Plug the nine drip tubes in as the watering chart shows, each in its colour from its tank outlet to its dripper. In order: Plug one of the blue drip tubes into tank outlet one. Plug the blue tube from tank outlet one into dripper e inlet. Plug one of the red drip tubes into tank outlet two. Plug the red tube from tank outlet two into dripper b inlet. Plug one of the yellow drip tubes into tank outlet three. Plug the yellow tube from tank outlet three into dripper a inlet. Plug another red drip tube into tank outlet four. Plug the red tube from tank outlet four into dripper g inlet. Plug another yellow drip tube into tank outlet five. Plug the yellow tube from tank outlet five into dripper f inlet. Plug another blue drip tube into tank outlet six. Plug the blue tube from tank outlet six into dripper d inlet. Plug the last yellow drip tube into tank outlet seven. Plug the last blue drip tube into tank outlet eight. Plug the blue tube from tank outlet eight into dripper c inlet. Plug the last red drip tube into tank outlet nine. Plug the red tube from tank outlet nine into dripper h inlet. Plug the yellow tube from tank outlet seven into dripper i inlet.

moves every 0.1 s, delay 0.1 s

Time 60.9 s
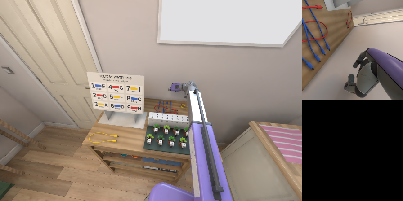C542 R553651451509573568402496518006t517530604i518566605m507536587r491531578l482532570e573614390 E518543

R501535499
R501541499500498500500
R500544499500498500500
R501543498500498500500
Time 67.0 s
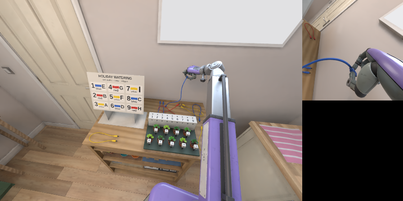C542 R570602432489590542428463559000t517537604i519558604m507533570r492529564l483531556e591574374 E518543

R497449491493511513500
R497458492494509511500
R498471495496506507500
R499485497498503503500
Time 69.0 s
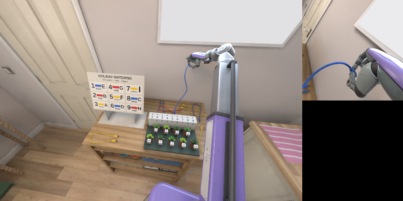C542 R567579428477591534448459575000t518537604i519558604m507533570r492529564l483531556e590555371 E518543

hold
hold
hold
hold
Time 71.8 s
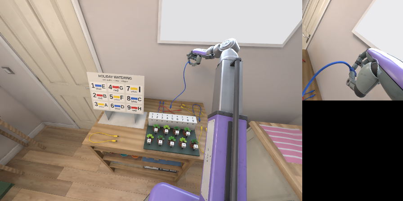C542 R563570420471591531455459579000t518538604i519558604m507533570r492529564l483531556e587549363 E518543

R486468469495505507500t502512488i502490495
R488472472496504507500t502511490i500491495
R491479479497503505500t502512489i500488493
R493484484498502504500t503514488i501485492
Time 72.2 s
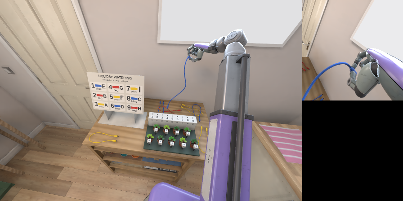C542 R557559409465589528463460584000t517539603i521560605m507532569r493529563l483531556e582540353 E518543

R493484485498502504500t503510491i501489495
R493485485498501504500t503509492i502491496
R495488487498501503500i502491496
R497492492
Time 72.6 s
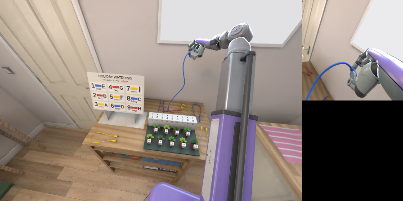C542 R554553403461588526468460586000t517538603i519560605m507532569r493529563l483531556e580536348 E518543

hold
R501499499500500501500
hold
hold
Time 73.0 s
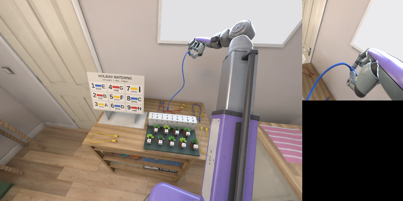C542 R553551401460588526469461587000t518538602i519560606m507532569r493529563l483531556e580534347 E518543

Ri501490494m500500501
hold
hold
hold
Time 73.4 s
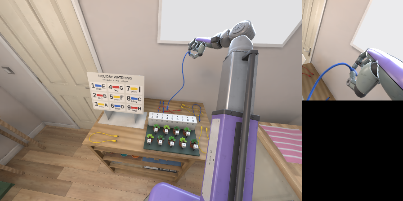C542 R553551401459588526469460587000t518538602i519560605m507532570r493529563l483531556e580535347 E518543

B495498500
Rt501509494 B485493500
B473487500
B462481500
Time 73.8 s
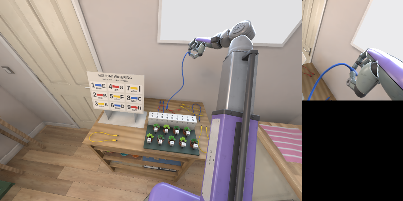C543 R553552401460588525469461587000t518538602i518560605m507532570r493529563l483531556e580534345 E518543

B454478500
B448475500
B445474500
B444473500
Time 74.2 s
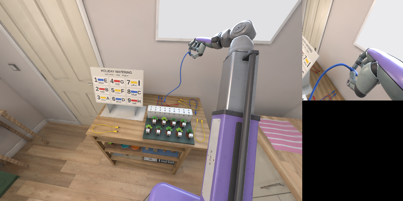C542 R553551401459588526469461587000t518538603i519560605m507532570r493529563l483531556e580534343 E518543

B447474501
B453477501
B460481500
B471486500
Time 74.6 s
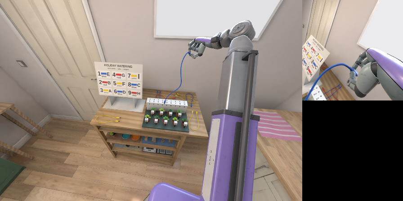C542 R553551402459588526469460586000t518538603i519560605m507532570r493529563l483531556e580535345 E518543

R500500501 B484492500
hold
hold
hold
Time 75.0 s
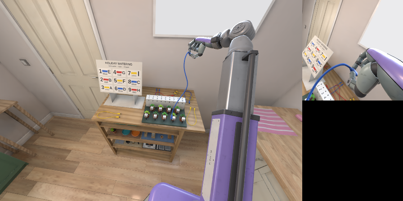C542 R553551402459588526469460586000t518538603i519560605m507532570r493529563l483531556e580535348 E518543

hold
hold
hold
Rt501509495i502490494
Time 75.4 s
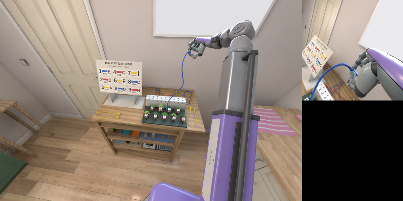C542 R553551401459588526469460587000t518538603i519560605m507532570r493529563l483531556e580534347 E518543

hold
hold
hold
hold
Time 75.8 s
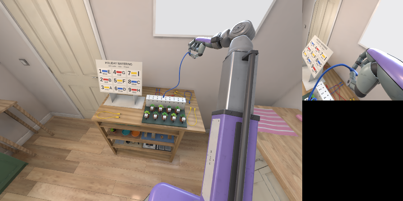C542 R553551401459588526469460587000t517537603i519559604m507532570r493529563l483531556e580534347 E518543

R497510493497500502500
R492520488495500503500
R490527485493501504500
R489527485492501504500
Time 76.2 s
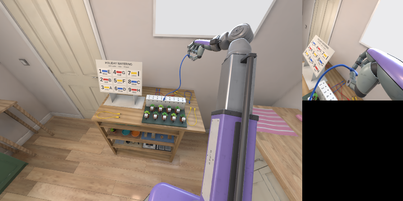C542 R551557399457588522470463588000t517537603i519559604m507532570r493529563l483531556e578540345 E518543

R489529484491501504500
R488532483490501505500
R486539480488501506500
R484545477487501506500t502511493i503488493l500500501
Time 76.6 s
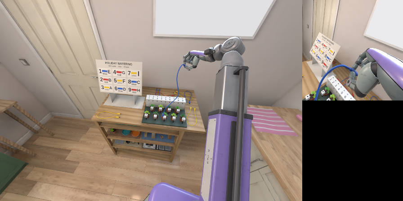C542 R546569392452587512474473593000t517537603i519559604m507532570r493529563l483531556e575550341 E518543

R482548475485501506500t502513491i503486491
R481549475485501506500t502516490i503485490
R481549477484501506500t503518488i504483488
R481550479485501505500t503519486i504481486
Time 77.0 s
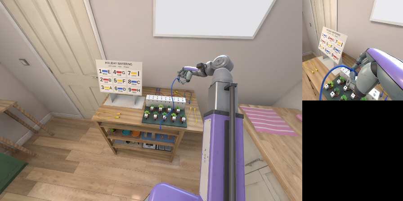C542 R538589383444583496477490597000t517537603i519559604m507532570r492529563l483531556e570566337 E518543

R481551483487501504500t503520485
R481551487489501503500
R482548495491500503500
R484543503492500502500
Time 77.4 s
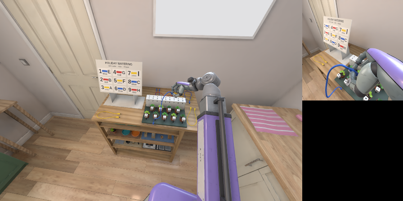C542 R531607377440578484479504598000t518537604i519558604m507532570r492529563l483531556e566578335 E518543

R487535514494501502500
R489526522495501501500
R490522530496500501500
R489522534
